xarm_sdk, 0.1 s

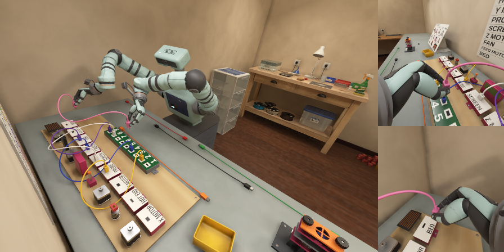R 665 -248 146, 71 -1 -71, -1 -100 0, 4, tips 14 27 104, 13 50 105, 6 38 53. L 578 116 165, 71 -1 -71, -1 -100 0, 4, tips 13 -27 104, 13 -50 105, 6 -37 53. Base. Camera 918 703 565, -68 -52 -51, -66 74 12
right.set_servo_cartesian([664.9, -248.3, 145.6, 179.8, -44.9, -0.4])
right.set_gripper_position(46)
right.move_thumb(13.6, 27.1, 104.3)
right.move_index(13.1, 50.2, 105.4)
right.move_middle(5.8, 37.9, 53.1)
left.set_servo_cartesian([577.8, 115.9, 164.5, 179.9, -45.0, -0.2])
left.set_gripper_position(43)
left.move_thumb(12.5, -26.8, 104.1)
left.move_index(13.1, -49.9, 105.4)
left.move_middle(5.7, -37.0, 53.4)
base.move(0.0, 0.0, 0.0)

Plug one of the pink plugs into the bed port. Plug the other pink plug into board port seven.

right.set_servo_cartesian([698.5, -252.8, 113.3, 180.0, -45.5, -0.9])
right.set_gripper_position(0)
right.move_thumb(15.1, 41.8, 99.3)
right.move_index(15.2, 36.2, 100.0)
right.move_middle(5.7, 37.8, 53.0)
left.set_servo_cartesian([578.4, 116.0, 164.3, 179.8, -44.9, -0.2])
left.set_gripper_position(0)
left.move_thumb(14.3, -41.2, 99.5)
left.move_index(15.9, -36.3, 100.1)
left.move_middle(5.6, -36.9, 54.0)
base.move(-0.1, 0.0, 0.0)
